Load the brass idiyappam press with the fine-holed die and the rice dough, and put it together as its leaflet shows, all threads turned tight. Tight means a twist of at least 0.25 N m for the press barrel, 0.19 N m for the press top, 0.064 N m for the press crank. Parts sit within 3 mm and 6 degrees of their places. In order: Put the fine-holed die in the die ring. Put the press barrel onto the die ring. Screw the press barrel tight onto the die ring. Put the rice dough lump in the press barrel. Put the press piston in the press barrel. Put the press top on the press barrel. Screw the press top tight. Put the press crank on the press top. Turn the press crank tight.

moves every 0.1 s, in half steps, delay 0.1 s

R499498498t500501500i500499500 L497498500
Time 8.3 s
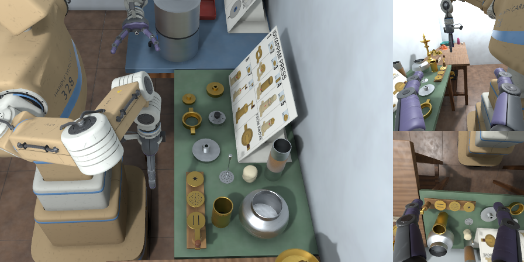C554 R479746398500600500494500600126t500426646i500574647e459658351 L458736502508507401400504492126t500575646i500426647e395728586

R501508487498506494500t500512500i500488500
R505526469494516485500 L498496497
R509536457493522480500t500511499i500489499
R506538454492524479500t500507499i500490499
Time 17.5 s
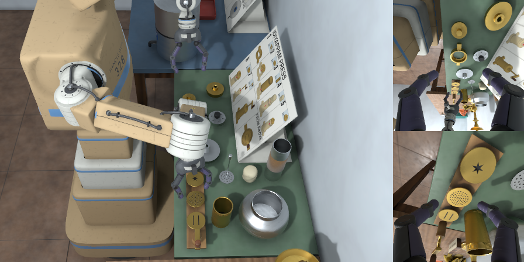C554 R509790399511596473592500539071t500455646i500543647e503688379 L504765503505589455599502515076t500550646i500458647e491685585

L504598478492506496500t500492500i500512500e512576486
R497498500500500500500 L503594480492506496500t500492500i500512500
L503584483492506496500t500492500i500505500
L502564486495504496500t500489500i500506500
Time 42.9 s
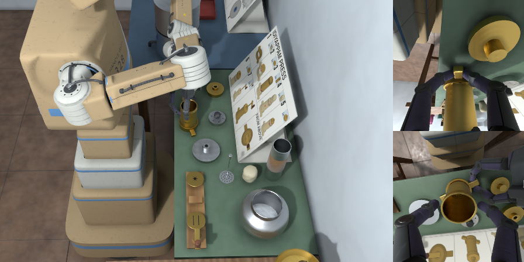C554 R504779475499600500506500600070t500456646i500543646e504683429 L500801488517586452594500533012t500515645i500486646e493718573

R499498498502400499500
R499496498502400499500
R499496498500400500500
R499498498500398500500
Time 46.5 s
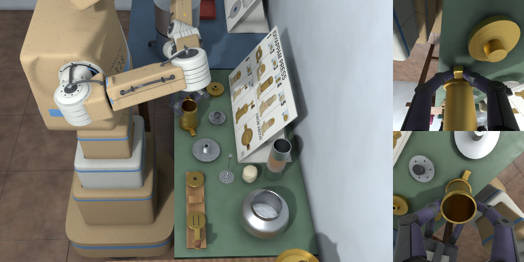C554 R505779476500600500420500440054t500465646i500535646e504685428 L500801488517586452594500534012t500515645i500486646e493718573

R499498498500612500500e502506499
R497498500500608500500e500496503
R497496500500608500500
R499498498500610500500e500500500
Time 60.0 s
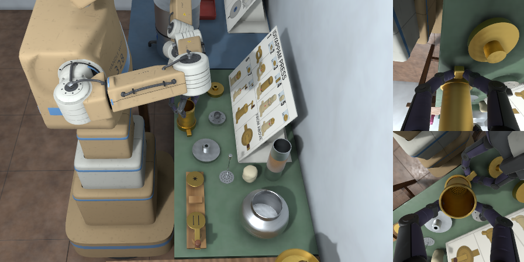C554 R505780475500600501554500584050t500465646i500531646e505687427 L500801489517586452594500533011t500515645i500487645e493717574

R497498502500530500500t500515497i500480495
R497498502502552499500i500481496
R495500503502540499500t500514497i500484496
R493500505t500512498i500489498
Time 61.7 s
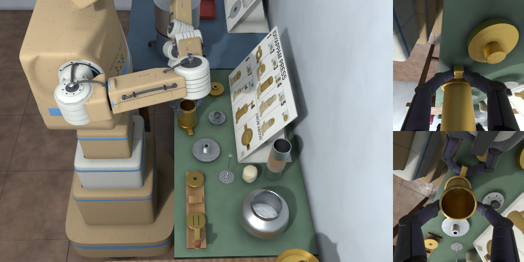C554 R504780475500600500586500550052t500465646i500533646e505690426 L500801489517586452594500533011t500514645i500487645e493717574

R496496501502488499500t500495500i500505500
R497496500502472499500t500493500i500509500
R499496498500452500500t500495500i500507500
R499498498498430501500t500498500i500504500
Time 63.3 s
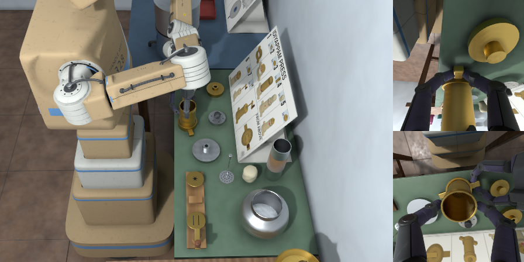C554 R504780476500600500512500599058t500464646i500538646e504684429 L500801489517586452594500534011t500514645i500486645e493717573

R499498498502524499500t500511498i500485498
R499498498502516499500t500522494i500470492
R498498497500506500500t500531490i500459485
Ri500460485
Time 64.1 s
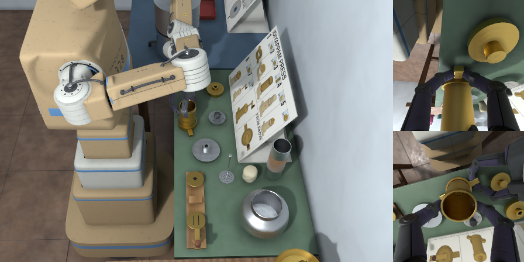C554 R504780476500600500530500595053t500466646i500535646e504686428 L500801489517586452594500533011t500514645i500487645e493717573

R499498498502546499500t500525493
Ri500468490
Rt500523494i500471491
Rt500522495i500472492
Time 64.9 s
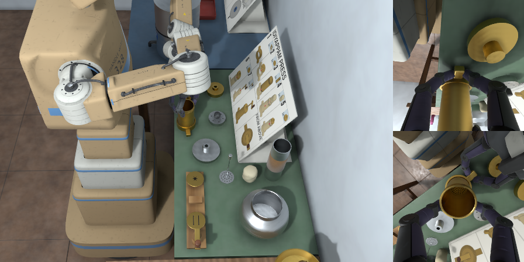C554 R504780475500600500563500578049t500466646i500532646e505687427 L500801489517586452594500533012t500515645i500487645e493717574

Rt500518496i500481495
Rt500515497i500484496
Rt500514497i500486497
R496500505502506499500t500512498i500488498
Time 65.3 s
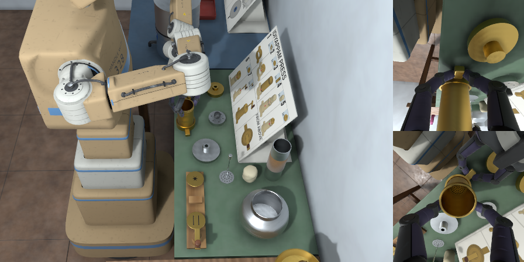C554 R504779475500600499566500575049t500466646i500532646e505687427 L500801489517586452594500533012t500515645i500487645e493717574

R496500505502520499500i500489498
R495500506503532500500
R495500506503522500500t500511498i500491498
Rt500509499i500494499
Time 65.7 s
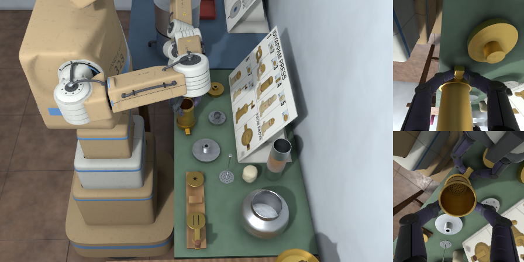C554 R504779475500600499576500565047t500466646i500530646e505688427 L500801489517586452594500533011t500515645i500487645e493717574

Rt500507499i500496499
R495500506503502500500t500506499i500498499
R495500506503506500500t500505500i500499500
R493500505502522499500t500506500i500498500
R493500505502536499500t500508499i500494499
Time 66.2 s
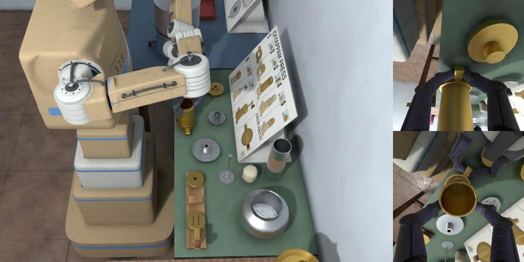C554 R504779475500600499578500563049t500466646i500532646e505689427 L500801489517586452594500533011t500515645i500487645e493717574

R493500505503528500500t500513497i500487497
Rt500515496i500484496
Rt500514497 Lt500473485i500534481
hold
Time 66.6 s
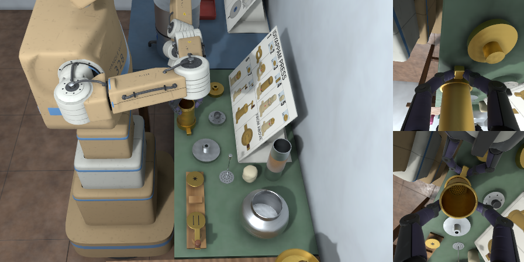C554 R504780475500600500587500549049t500467646i500533646e505690427 L500801489517586452594500533011t500515645i500487645e493717574

Rt500509498i500489498
R498498504502500499500t500503500i500496500
R496498505502496499500t500499500i500501500
R495500503500492500500t500497500i500503500
R495500503500488500500t500496500i500505500
R496498501500472500500t500493500i500508500 L498498494
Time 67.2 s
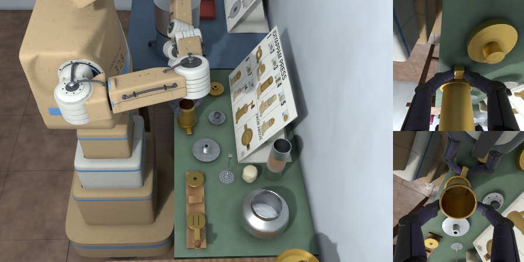C554 R504780475500600500586500551056t500463646i500535646e505690427 L500801489517586452594500533011t500514645i500486645e493717574

R499496498502450499500t500493500i500509500e500486500
R499496498502430499500t500495500i500505500
R498498497500416500500t500499500i500501500
R499498498500410500500e494476509
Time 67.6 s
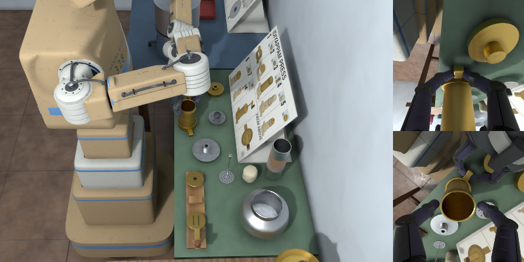C554 R504780476500600500556500583071t500456646i500543646e504687428 L500801489517586452594500534011t500514645i500486645e493717573

R499498498500414500500t500501500
R496498498500446500500
R496498498500482500500
hold
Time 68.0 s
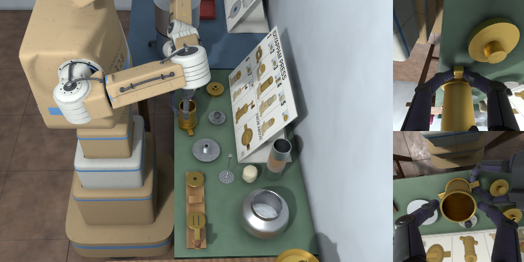C554 R504780476500600500510500599070t500457646i500543646e504683429 L500801489517586452594500534011t500514645i500486645e493717573

hold
R499498498500504500500t500511500i500489500
R499498498500506500500t500507499i500489499
R498498497500506500500t500503500i500496500
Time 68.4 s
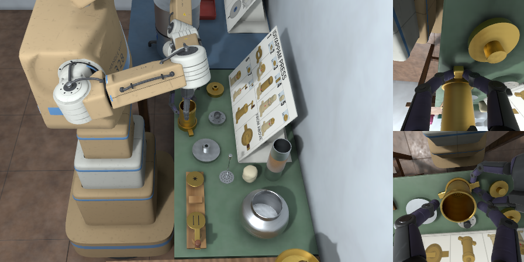C554 R504780476500600500510500599066t500459646i500541646e504683429 L500801489517586452594500534011t500514645i500486645e493717573

R498496497500508500500t500502500i500497500
R498496497500518500500t500515498i500481497
R499498498500526500500t500525493i500465489
R499498498500518500500t500530491i500458484
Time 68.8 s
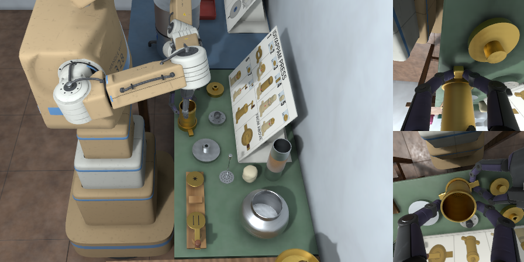C554 R504780476500600500521500598054t500464646i500535646e504684429 L500801488517586452594500534011t500514645i500486645e493717573

Rt500528491i500460485
Rt500528491
Rt500527492i500463487
R499498498502506499500t500525493i500465488
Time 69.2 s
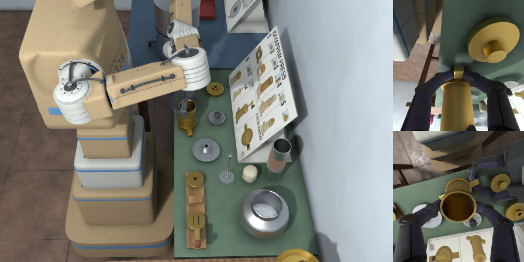C554 R503780476500600500525500597053t500465646i500534646e504685429 L500801488517586452594500533011t500514645i500486645e493717573

R499498498502526499500t500524493i500466489
R500498500500542500500
R502498499500532500500t500524494
R502498499502514499500i500467489
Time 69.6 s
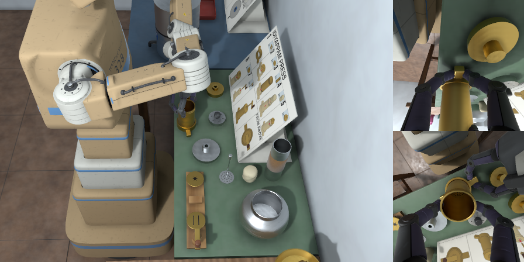C554 R504780476500600500544500590052t500465646i500533646e504686428 L500801489517586452594500533011t500515645i500486645e493717573

hold
hold
R497498502500522500500t500523494i500470491
R497498502500538500500
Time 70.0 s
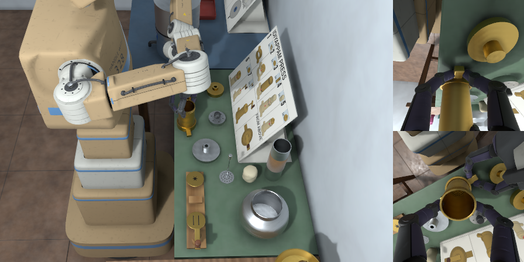C554 R504780475500600500550500586052t500465646i500533646e504687428 L500801489517586452594500533012t500515645i500486645e493717573

R497498502502528499500t500522494i500471491
Rt500522495i500472492
Rt500521495i500473492
Rt500520495i500476493
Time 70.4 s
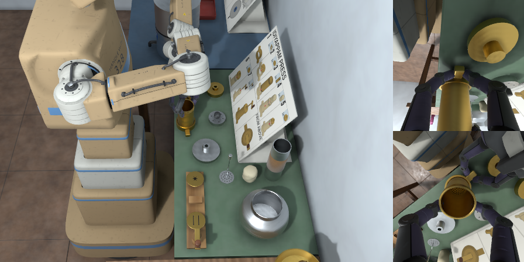C554 R504780475500600499560500580051t500465646i500532646e504688428 L500801489517586452594500533012t500515645i500486645e493717574

R496498505503506500500t500519496i500478494
R496498505503528500500t500518496
R496498505502544499500i500479494
R495500506502534499500t500517496i500481495
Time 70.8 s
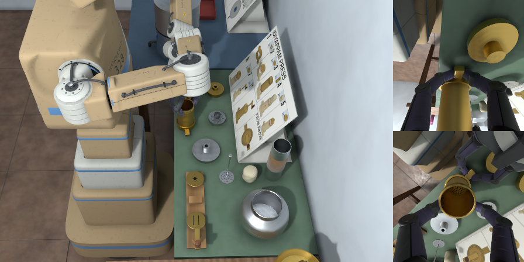C554 R504779475500600499570500571049t500465646i500530646e505688427 L500801489517586452594500533012t500515645i500486645e493717574

Rt500515497i500485497
R496502508503504500500t500513498i500489498
R496502508t500511499i500492499
R494502509503504500500t500508499i500494499
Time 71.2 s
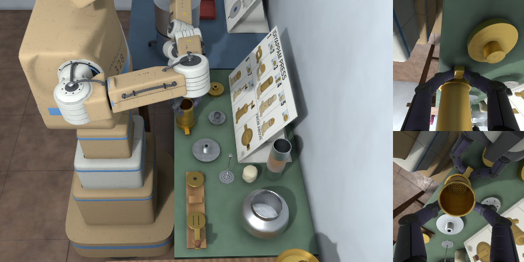C554 R504779475500600499577501564047t500465645i500529646e505689427 L500801489517586452594500533012t500515645i500486645e493717574

R494502509503522500500t500508499i500496499e501504504
R493502507504538499500t500508499i500497500e502504499
R495500506503528498500i500495499e500504500
Rt500512498i500489498
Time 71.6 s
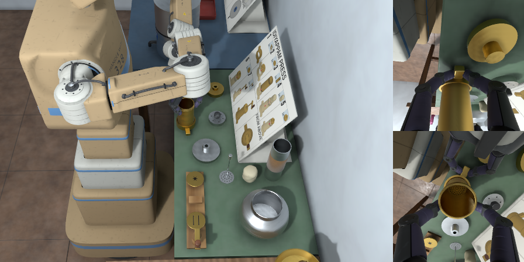C554 R504780475500600500586500550050t500465646i500532646e505689427 L500801489517586452594500533012t500515645i500487645e493717574

Rt500516497i500482496
hold
Rt500512498i500487497
Rt500504499i500496499
R496498505503498500500t500499500i500502500
R496498505503494500500t500497500i500504500
R495498503500488500500t500495500i500505500
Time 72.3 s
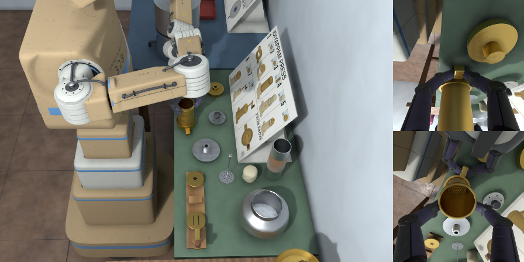C554 R504780475500600500587500550052t500464646i500532646e505689427 L500801489517586452594500533011t500515645i500487645e493717574

R496496501500470500500t500493500i500509500
R499496498500450500500t500492500i500510500
R499498496500430500500t500497500i500506500
R498498497500416500500t500501500i500502500
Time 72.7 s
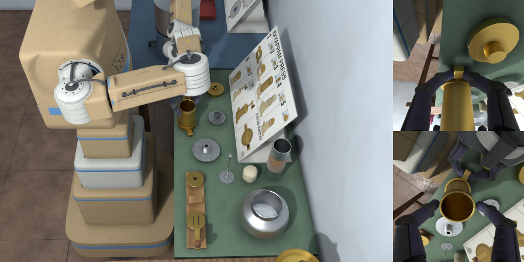C554 R504780476500600500573500569069t500456646i500541646e504688428 L500801489517586452594500533011t500514645i500486645e493717573

R499498498500410500500
R499498498500414500500e494478509
R498496497500446500500
hold
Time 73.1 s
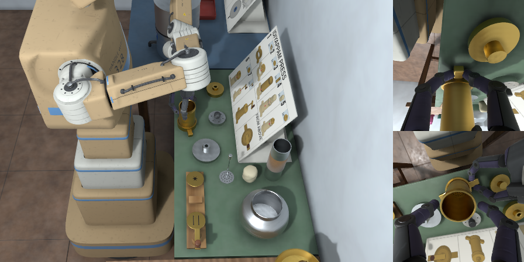C554 R504780476500600500516500599070t500456646i500543646e504684429 L500801489517586452594500534011t500514645i500486645e493717573

R499498498
hold
Rt500506500i500494500
R498498497500504500500t500503500i500496500
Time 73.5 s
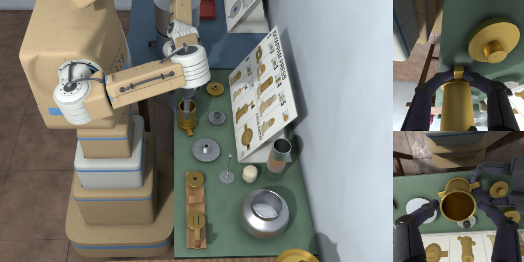C554 R504780476500600500508500600070t500457646i500543646e503683430 L500801489517586452594500534011t500514645i500486646e493717573

R498498497500506500500t500512499i500482498
R499496498502506499500t500505500i500495500
R499496498502508499500t500505500i500495500
R498498497500518500500t500510498i500486498
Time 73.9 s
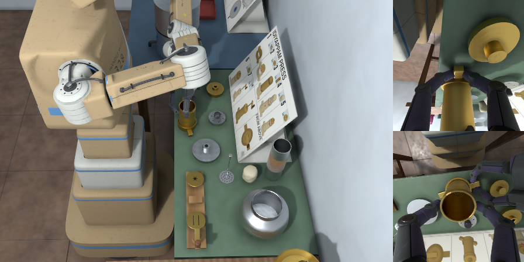C554 R504780476500600500512500599056t500463646i500535646e504684429 L500801489517586452594500534011t500514645i500486646e493717573

R496498498501524502500t500521495i500470492
R497498500501518502500t500530491i500458484
hold
Ri500461485
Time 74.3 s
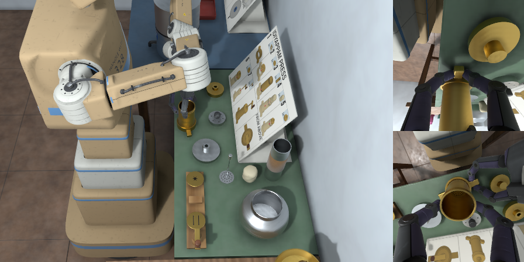C554 R504780476499600500525500597053t500464646i500533646e504685428 L500801488517586452594500533011t500514645i500486645e493717573

Rt500528492i500464487
R499498498500506500500t500526493i500466489
R499498498500524500500t500525493i500467489
R499498498502540499500i500468490
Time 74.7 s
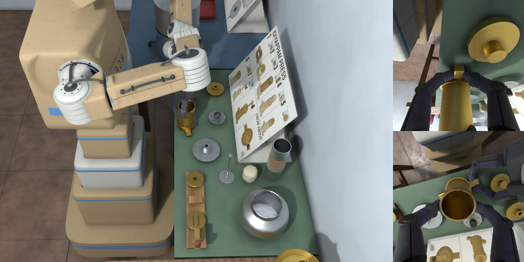C554 R504780476499600500532500595053t500464646i500533646e504685428 L500801488517586452594500533012t500514645i500486645e493717573

R499498498502530499500t500524494i500469490
R498498501500512500500
Rt500523494i500471491
Rt500522495i500473492
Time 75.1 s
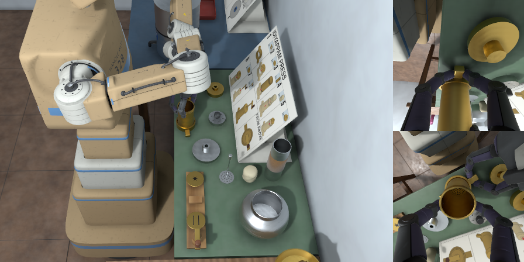C554 R504780475499600500544501590051t500464646i500532646e504686428 L500801489517586452594500533012t500514645i500486645e493717573

R497498502502506499500t500521495i500474492
R496498501502522499500
R496498501501536502500i500475493
R497498502501528502500t500520495
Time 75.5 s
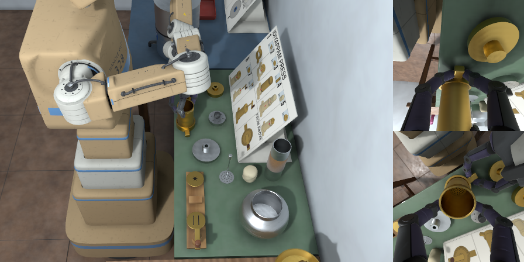C554 R504780475500600500553500585051t500464646i500532646e504687428 L500801489517586452594500533012t500514645i500486645e493717573

Rt500519496i500478494
R495498506502502499500t500518496i500481495
Rt500516497i500484496
R495500503503504500500t500514498i500486497
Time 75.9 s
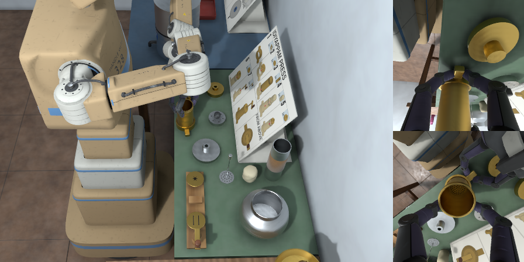C554 R504779475500600499559501581049t500464646i500530646e504687428 L500801489517586452594500533012t500514645i500486645e493717574

R495500503503524500500i500487497
R496500505502540499500t500513498e502506503
R495500506502530499500i500489498
Rt500511498i500493499
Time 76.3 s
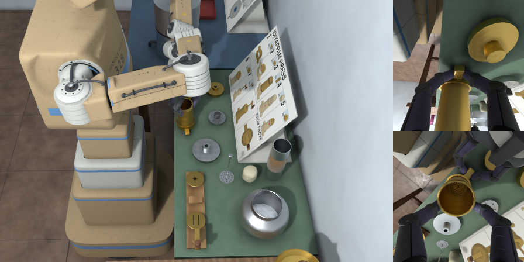C554 R504779475500600499573501569046t500465646i500527645e505688427 L500801489517586452594500533012t500514645i500486645e493717574

Rt500509499i500497500
Rt500506499i500499500
R495502506503506500500t500504500i500501500
R493502505503528500500i500501500
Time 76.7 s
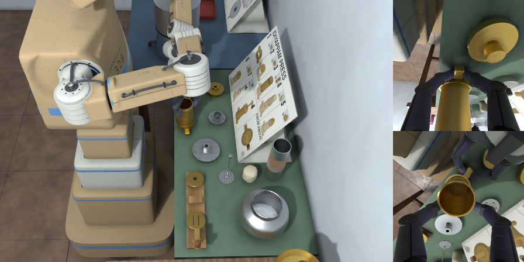C554 R504779475500600500575501566048t500465646i500530646e505688427 L500801489517586452594500533012t500514645i500486645e493717574

R495500503503548500500t500505500i500498500
R495498503500536500500t500510498i500492499
R497498502500516500500t500516497i500482496
Rt500523494i500471491
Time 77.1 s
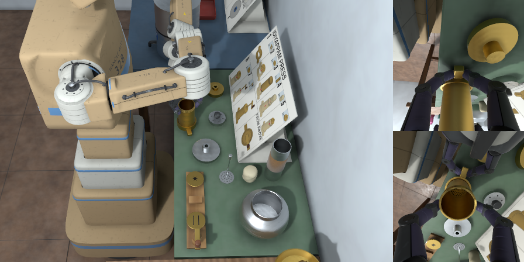C554 R504780475499600500589501546053t500464646i500533647e505690427 L500801489517586452594500533011t500514645i500486645e493717574

Rt500523494i500469490
Rt500517496i500477494
R497496502502498499500t500505499i500492499
R497496502502496499500t500498500i500501500
R496498501502492499500t500497500i500504500
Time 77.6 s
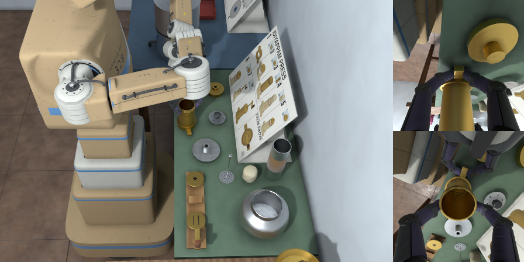C554 R504780476500600500588500547053t500464646i500533647e505690427 L500801489517586452594500533011t500514645i500486645e493717574

R496498501500486500500t500495500i500506500
R497498500500470500500t500493500i500509500 Lt500476488i500532483
R499498498500450500500t500494500 Lt500475487i500533482
R498498497500428500500t500498500i500504500e499478506 Lt500474486i500535480
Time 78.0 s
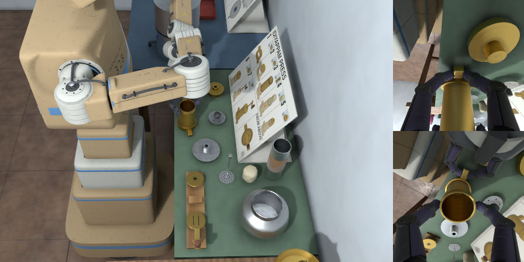C554 R503780476500600500579500562067t500457646i500541647e505689427 L500801489517586452594500534011t500514645i500486646e493717573

R497498500502412499500t500501500
R497498500502408499500
R496498498500414500500
R498498497500444500500
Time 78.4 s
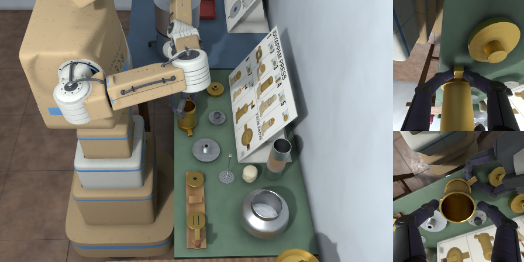C554 R503780476500600501533499594070t500456646i500543647e504685428 L500801488517586452594500534011t500514645i500486646e493717573

hold
R499498498500498500500
hold
Rt500506500i500494500
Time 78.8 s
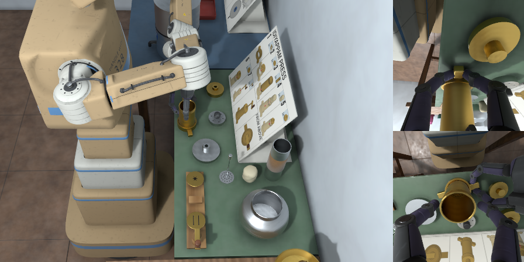C554 R503780476500600500508500600070t500457646i500543647e504684429 L500801488517586452594500534011t500514645i500486646e493717573

R498496497500504500500t500503500i500496500
R498496497500506500500t500512499i500482498
R499498498500506500500t500505500i500495500
R497498500502508499500t500501500i500495500
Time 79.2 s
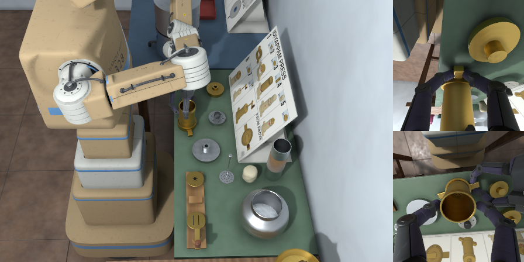C554 R503780476500600500511500599056t500463646i500535646e504684429 L500801488517586452594500534011t500514645i500486646e493717573

R497498500502518499500t500510498i500486497
R497498500500524500500t500522495i500470491
R499498498500518500500t500531491i500459484
Rt500531491
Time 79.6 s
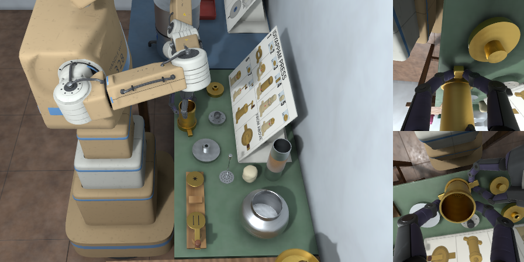C554 R503780476500600500524500597053t500463646i500533646e504686429 L500801488517586452594500534011t500514645i500486646e493717573

Rt500531490
Rt500529491i500463486
R499496498500506500500t500527493i500465488
R499496498500528500500
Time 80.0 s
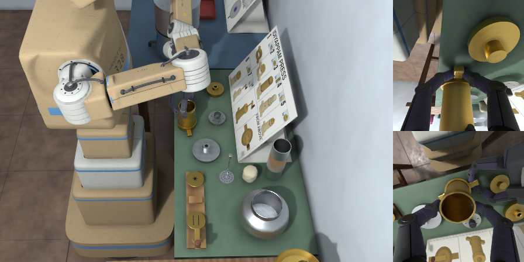C554 R503780476500600500525500597053t500464646i500533646e504686429 L500801488517586452594500533011t500514645i500486646e493717573

R499496498502546499500t500526493i500466488e504504495
R499498498502536499500i500466489
hold
hold
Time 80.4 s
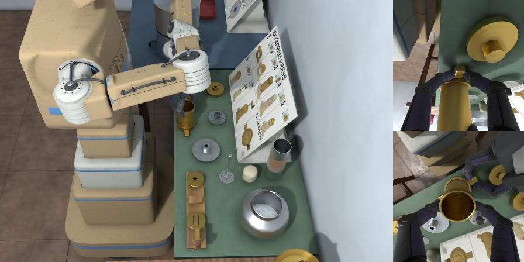C554 R503780476500600500546500589053t500464646i500533646e504686428 L500801489517586452594500533012t500515645i500487645e493717573

R502498499
Rt500525493i500467489
R502498499500512500500
R500498500500518500500
R498498501502514499500
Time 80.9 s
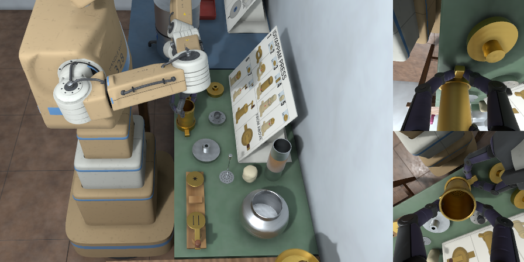C554 R503780476500600500550500587052t500464646i500532646e504686428 L500801489517586452594500533012t500515645i500487645e493717573

Rt500524494i500469490
hold
Rt500523495i500471491
R498498501501504502500
R498498501503518500500t500522495i500472492
